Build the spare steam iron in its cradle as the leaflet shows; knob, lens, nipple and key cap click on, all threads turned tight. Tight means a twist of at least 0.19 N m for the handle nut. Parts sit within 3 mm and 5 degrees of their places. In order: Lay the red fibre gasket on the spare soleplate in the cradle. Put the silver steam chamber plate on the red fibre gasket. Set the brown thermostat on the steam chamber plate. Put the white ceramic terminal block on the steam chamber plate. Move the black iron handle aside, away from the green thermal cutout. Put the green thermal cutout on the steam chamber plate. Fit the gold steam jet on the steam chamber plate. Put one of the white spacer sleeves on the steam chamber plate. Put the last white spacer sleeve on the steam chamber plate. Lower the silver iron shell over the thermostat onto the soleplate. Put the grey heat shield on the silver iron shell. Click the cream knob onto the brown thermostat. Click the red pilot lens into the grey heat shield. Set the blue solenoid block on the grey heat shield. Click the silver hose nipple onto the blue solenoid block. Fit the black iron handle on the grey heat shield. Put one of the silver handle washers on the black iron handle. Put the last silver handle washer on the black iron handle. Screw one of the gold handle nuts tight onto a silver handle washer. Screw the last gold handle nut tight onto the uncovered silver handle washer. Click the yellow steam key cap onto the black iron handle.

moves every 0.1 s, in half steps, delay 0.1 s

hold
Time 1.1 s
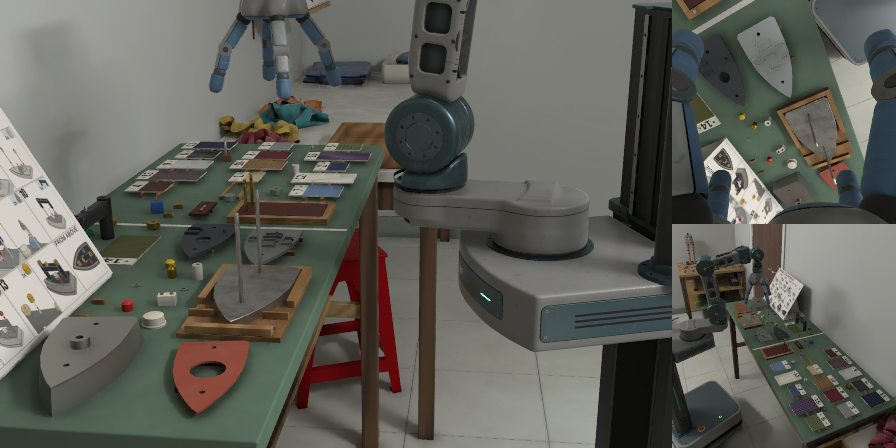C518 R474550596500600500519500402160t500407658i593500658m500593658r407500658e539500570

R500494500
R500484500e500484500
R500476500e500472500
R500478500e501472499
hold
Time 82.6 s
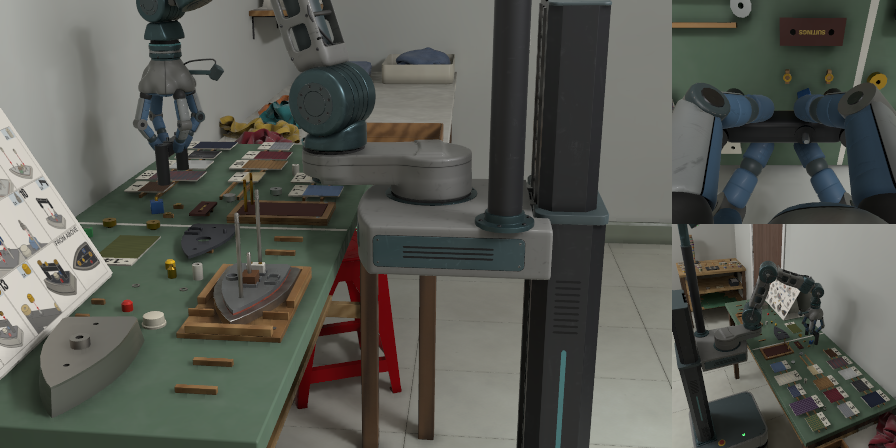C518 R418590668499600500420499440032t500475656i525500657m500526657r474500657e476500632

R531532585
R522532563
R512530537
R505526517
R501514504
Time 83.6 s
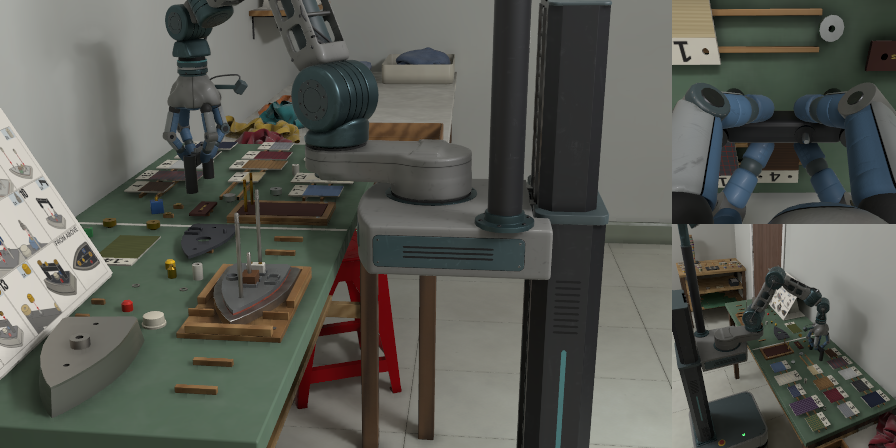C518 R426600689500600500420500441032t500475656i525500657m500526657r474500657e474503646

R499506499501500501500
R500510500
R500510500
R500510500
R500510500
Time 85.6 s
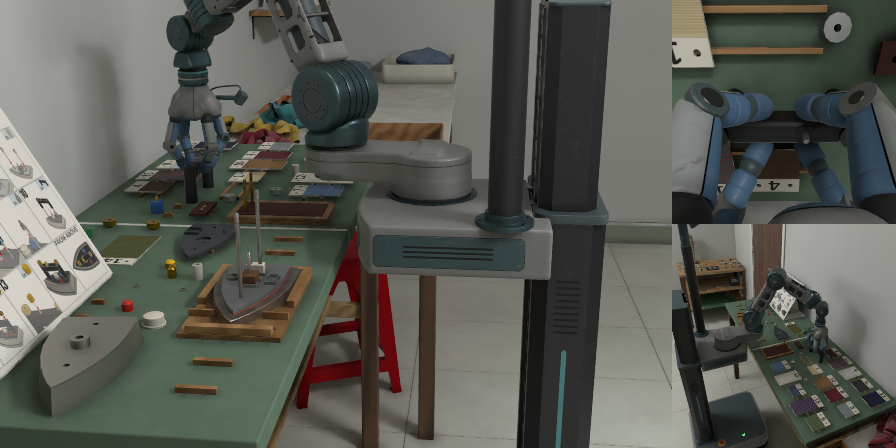C518 R426605689499600501420500440036t500473657i527500657m500528657r472500657e473504647

Rt500491500i509500500m500509500r492500500
Rt500491500i510500500m500509500r492500500
Rt500495500i506500500m500504500r496500500
Ri502500500
R500490500
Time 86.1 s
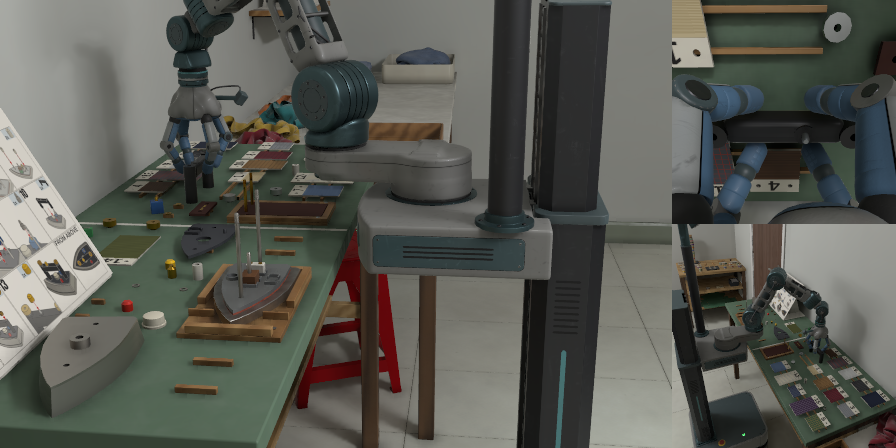C518 R426605689499600501420500440054t500464657i537500657m500537657r464500657e473504647

R500478500
R500466500
R500462500
R500464500m500500501
R500474500
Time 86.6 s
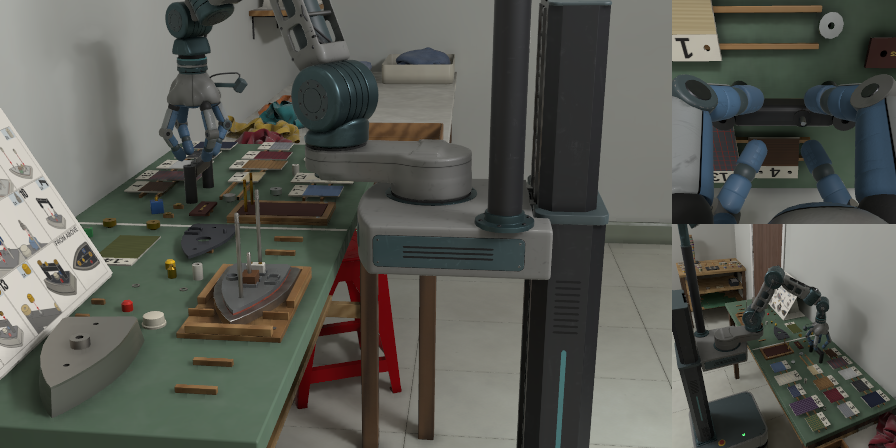C518 R426598689499600501420500440054t500464657i536500657m500536657r464500657e475502645

R500486500
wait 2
Rt500500501i500500501r500500501
Rt500492503i510500503m500508502r487500504
Rt500474506i535500506m500526505r457500503
Rt500456502i567500494m500545502r437500495
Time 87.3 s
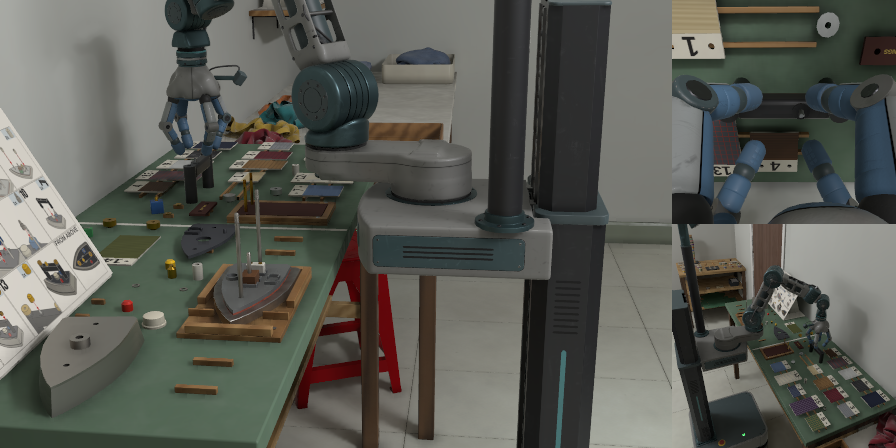C518 R426595689499600501420500440062t500459659i541500659m500540659r457500660e476502645

Rt500455497i574500480m500548497r434500484
Rt500468495i554500477m500535495r455500482
Rt500485496m500518496r475500486
Ri510500492r485500488
Ri505500495r490500492
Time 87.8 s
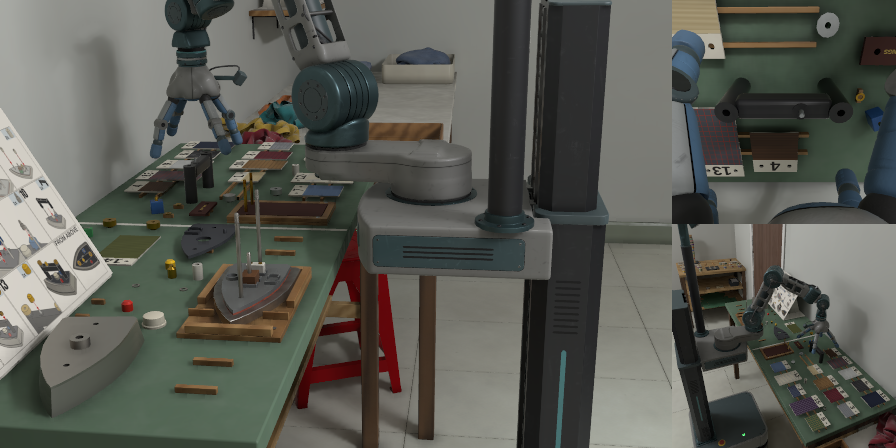C518 R426595689499600501420500440160t500407658i620500642m500592658r384500645e476502645

R500498500t500505500i503500497m500495500
R500492500t500512500m500488500
R500486500t500512500
R500478500t500511499m500490499
R500472500t500511499m500490499
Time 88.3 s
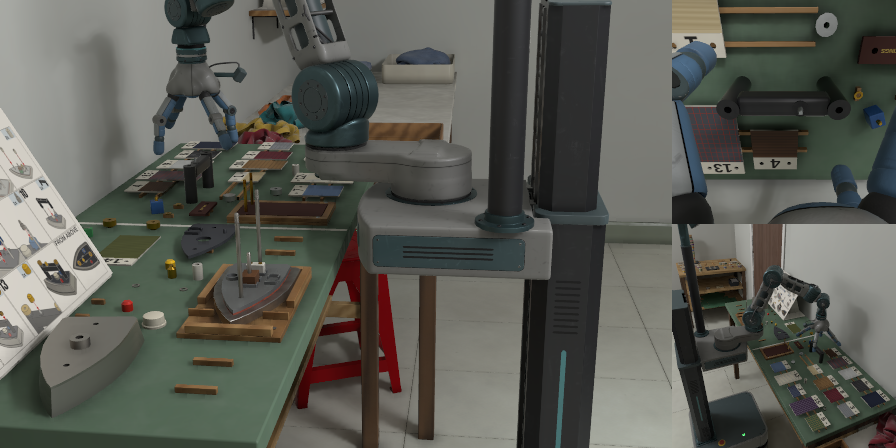C518 R426593689499600501420500440144t500419658i624500638m500582658r376500638e476502644

R500464500t500512500m500489500
R501458501t500513500m500488500
R501456501t500513500m500488500
R500458500t500512500m500489500
R500464500t500512500m500489500
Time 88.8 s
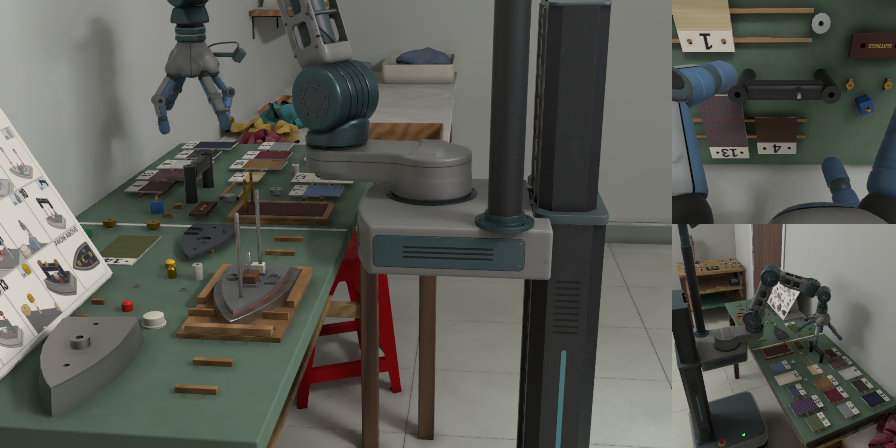C518 R426583689499600501420500441108t500438657i624500638m500566658r376500638e479500643

R500472500t500512500m500488500
R499478499t500512500m500488500
R500484494t500512500m500488500e499498490
R499492487500504500500t500512500m500488500
R500500482500506500500t500512500m500488500
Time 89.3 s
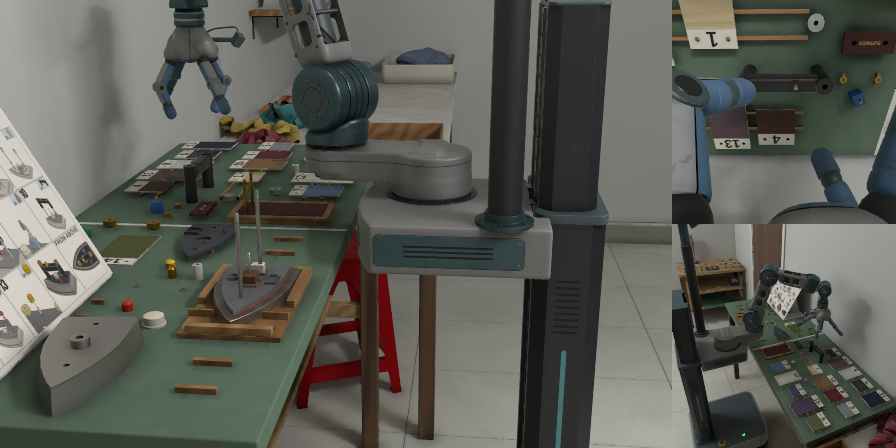C518 R426576688499600501419500441073t500457657i624500638m500549658r376500638e480499641

R500506476500506500500t500512500m500487500
R500512473500508500500t500511500m500487500
R498518464500510500500t500505500m500487500
R495522459500510500500t500501500m500498499
R495526453500510500500t500509497i497500502m500487495r502500502
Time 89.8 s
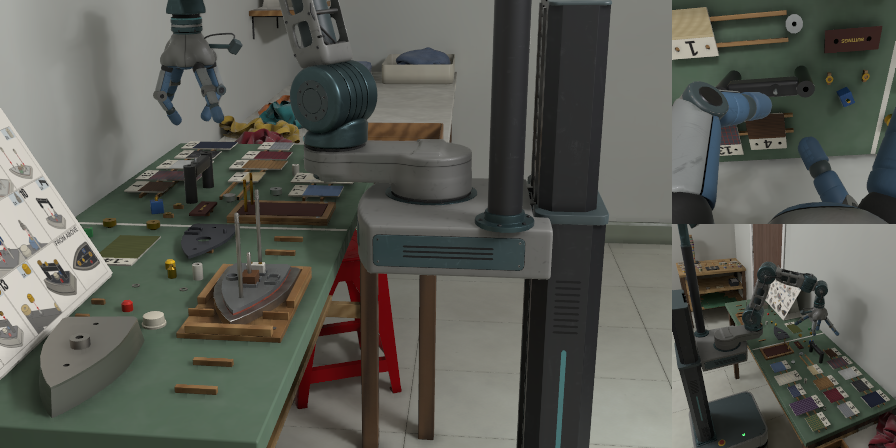C518 R425580681499600501415499447040t500472657i624500638m500531658r376500638e481499636

R493528450500510500500t500502500i501500500m500496500r501500500
R490530447499510499500t500508497i498500502m500486495r502500501
R487530444499510499500t500514493i496500504m500476488r505500504
R485530444500510500500t500497502i501500499m500503502r499500499
R482530444500508500500t500492504i502500498r498500499
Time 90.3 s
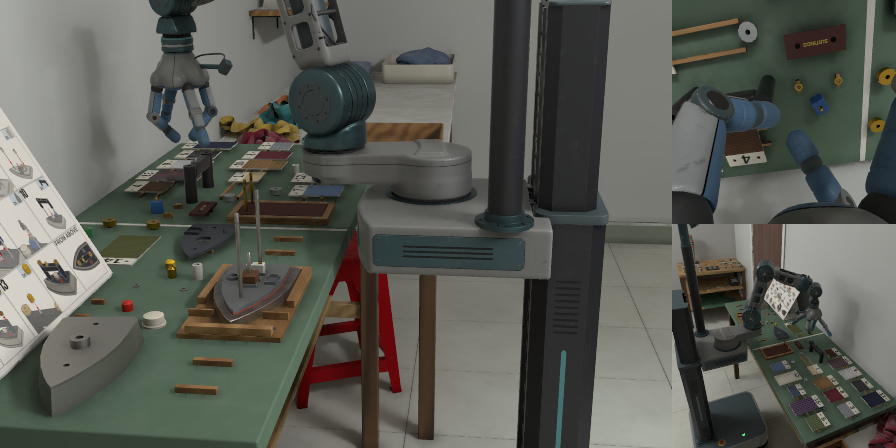C518 R422588665500600501410500457008t500485653i621500641m500511650r379500641e480498628

R479528444499506501500r497500497
R477528445499506501500t500496501
R476526446500506500500
R473524446500506500500
R469524447500506500500
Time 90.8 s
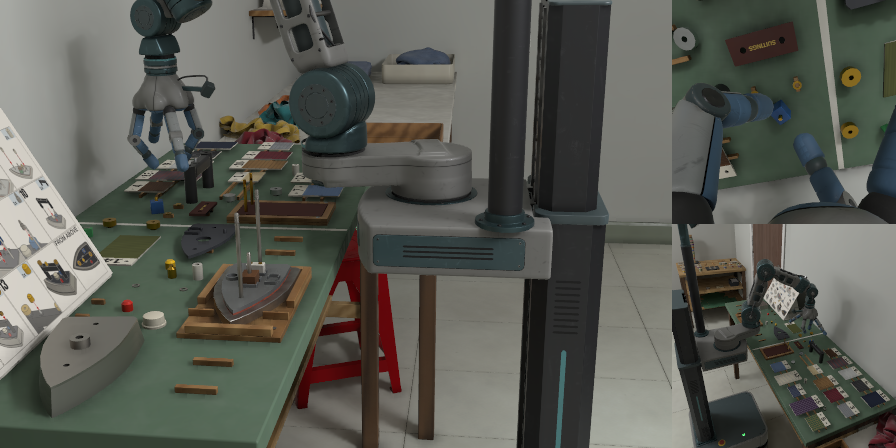C518 R417595652500600501408500461033t500474657i624500638m500526658r376500638e476499624

R467522449500506500500
R464520449499506501500
R462518451499506501500
R460516453500506500500
R456514457500508500500
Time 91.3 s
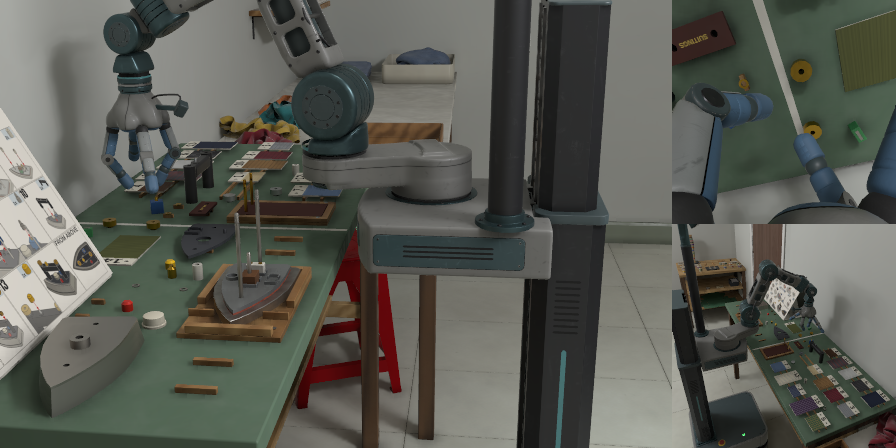C518 R406601637500600500405500468034t500474657i624500638m500526658r376500638e467503619

R453512456499508501500
R451510461499508501500
R451508466501508501500
R453506469501508501500
R459504475499508501500
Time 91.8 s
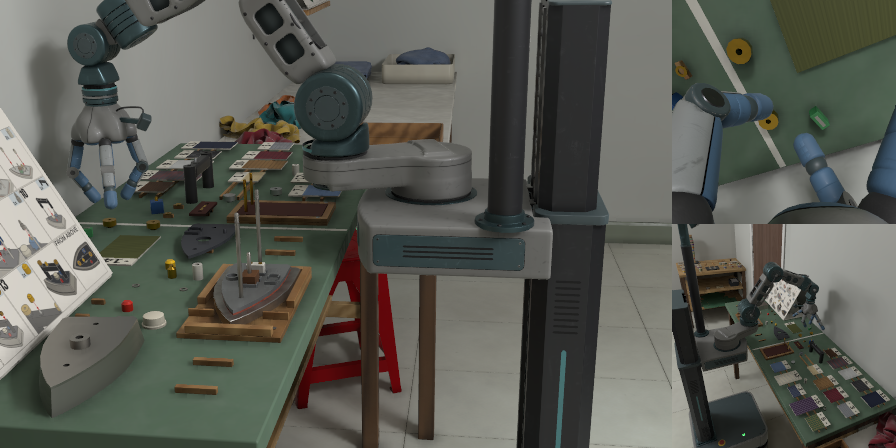C518 R394603628500600501403500475034t500474657i624500638m500526658r376500638e460507616

R464504481499506501500
R471502486500504500500
R475502487500504500500
R482502492499504501500
R489502497
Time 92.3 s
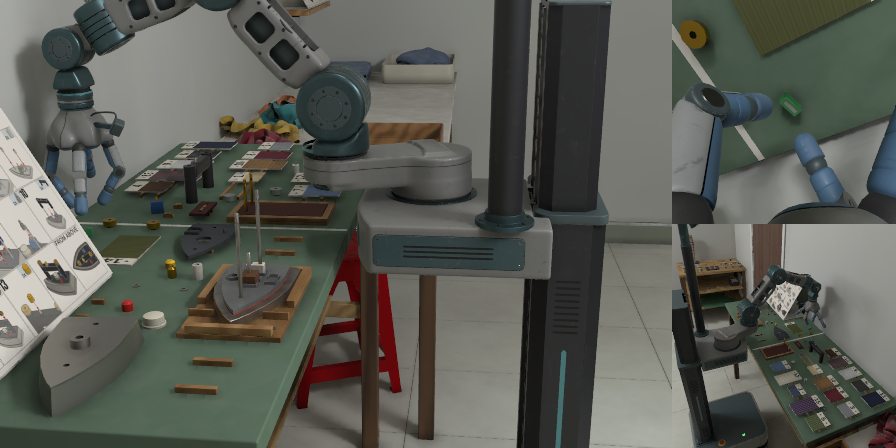C518 R386604623500600500402500480034t500474657i624500638m500526658r376500638e453512614

R494500500
hold
hold
R499512499
R496526498501500501500
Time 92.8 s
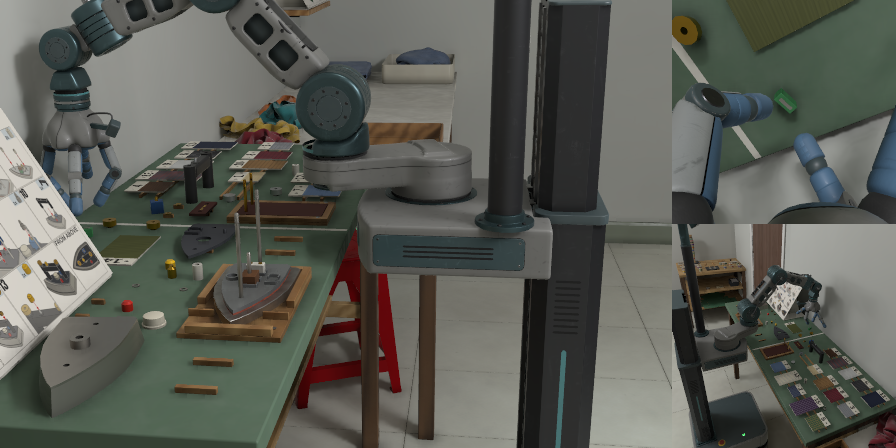C518 R385604623500600500402500480034t500474657i624500638m500526658r376500638e452513615

R496538498
R497540500
R500536500
R500528500
R500522500
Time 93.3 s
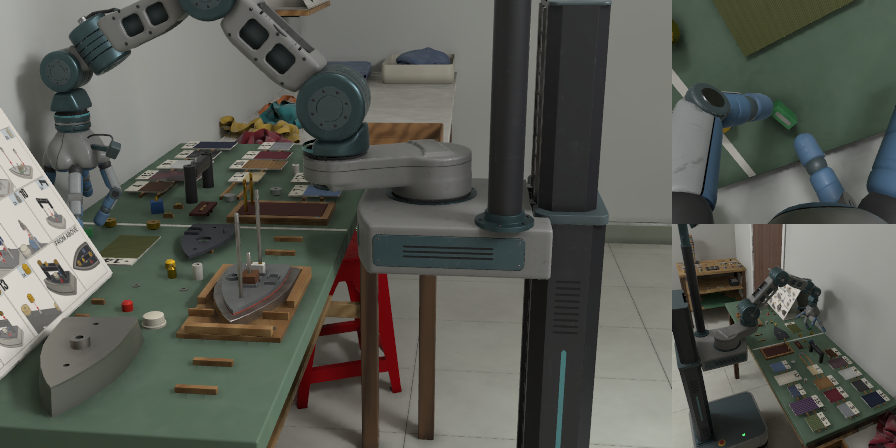C518 R384614623499600500402499480034t500474657i624500638m500526658r376500638e449516614

R501516501
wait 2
R500500500
hold
Rt500505500m500495500
hold
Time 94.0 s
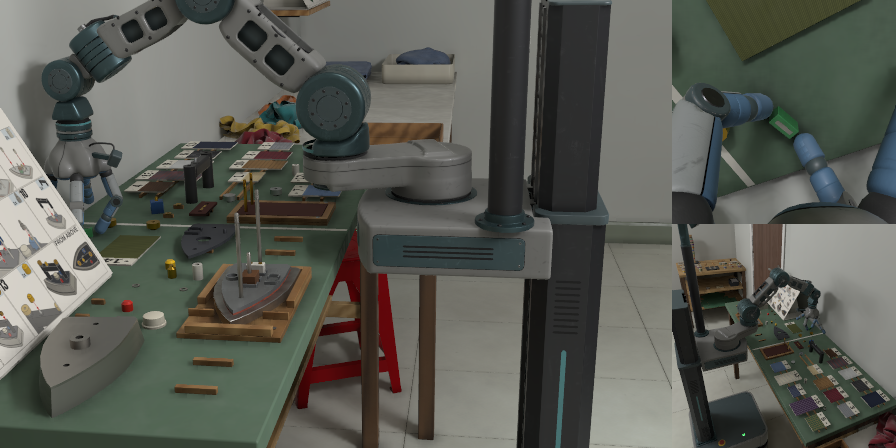C518 R384617623499600500402499480034t500474657i624500638m500526658r376500638e448517615

Rt500505500m500494500
Rt500505500m500494500
Rt500503500m500497500
Rt500503498i499500501m500495497
Rt500505497i495500505m500490495r503500503
Rt500508496i493500506m500487493r507500506
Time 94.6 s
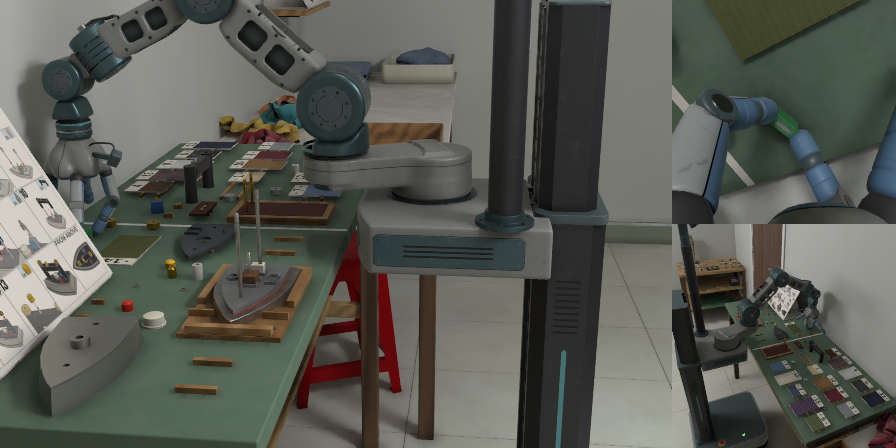C518 R384617623499600500402499480023t500479658i624500638m500521658r376500638e448517615

R500498500i493500506r507500506
R500484500i493500505r507500506
R500468500i493500505r507500505
R503452497500498500500i493500505r507500505
R510440491501496499500i493500505r507500505
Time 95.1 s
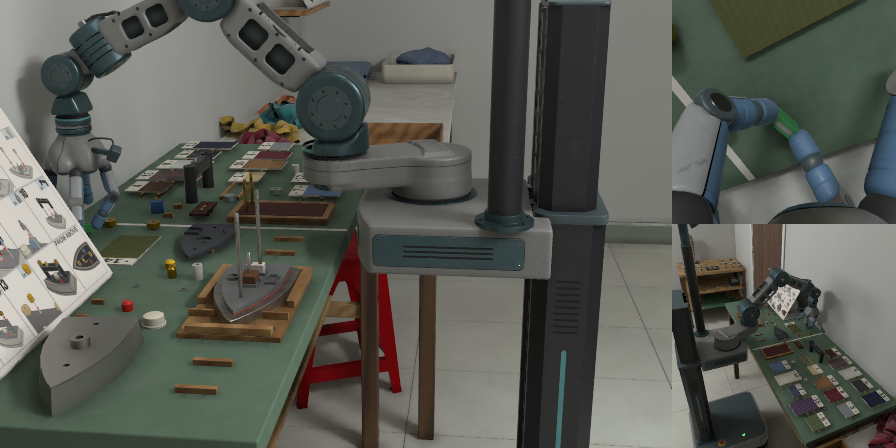C518 R384613623499600500402499480021t500480657i614500646m500520657r385500646e449516615

R531434472501488499500i493500505r507500505
R552436450499480499500i493500504r507500504e559456463
R570442434499474499500r503500502
R583448425501470499500
R589454423501468499500i496500502r503500501
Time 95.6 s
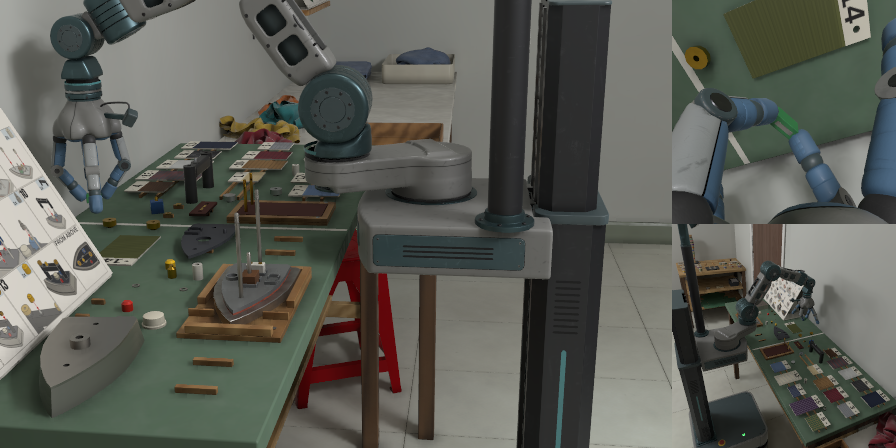C518 R394597613499600500405499467021t500480657i604500653m500520657r395500652e462506608

R591458418500466497500i496500502r501500501
R591462418499464496500
R591462418500462497500i497500501r502500501
R592460420499462499500i497500501r498500499
R594460419500462497500
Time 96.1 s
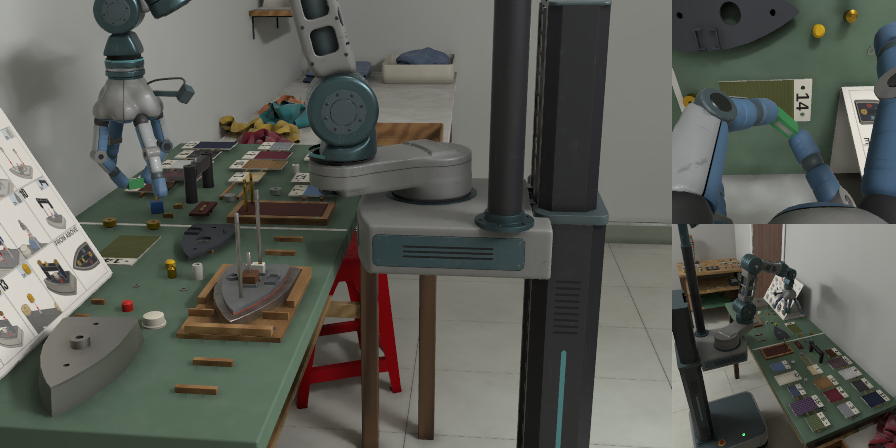C518 R418586592499600501420499439021t500480657i599500655m500520657r396500653e486497598

R592462420500460497500t500508496r499500499
R592464420500458497500r498500498
R595468420500460497500
R598474420500460497500r502500501
R599482419500460497500r506500503
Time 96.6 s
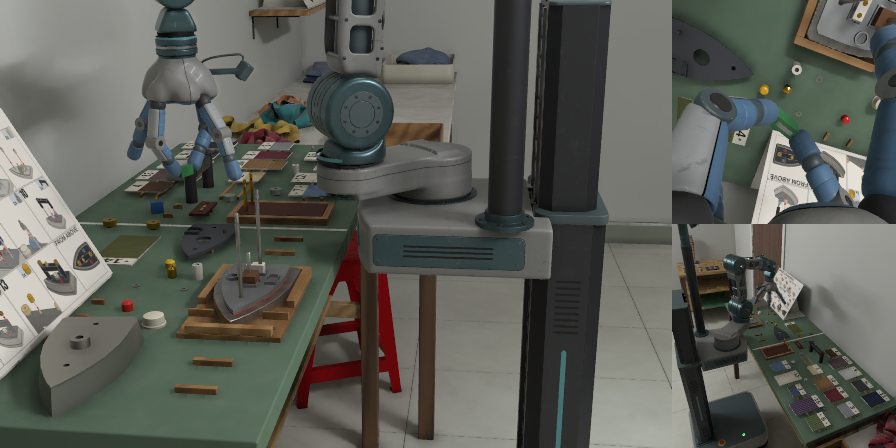C518 R442576571499600500447500415021t500480657i597500656m500520657r393500651e509496596

R599492422500462497500e554508500
R595506426500464497500
R587522432500468497500r505500502
R565542450499476499500
R543560467499484499500
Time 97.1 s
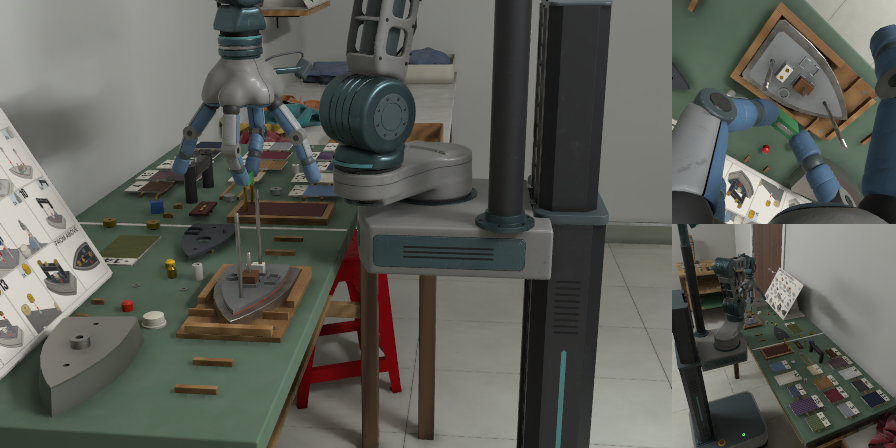C518 R468576551500600501478501402021t500480657i597500656m500520657r400500654e522498596

R523580484
R509594495
R501592499
R500580500497500500500
R499558501
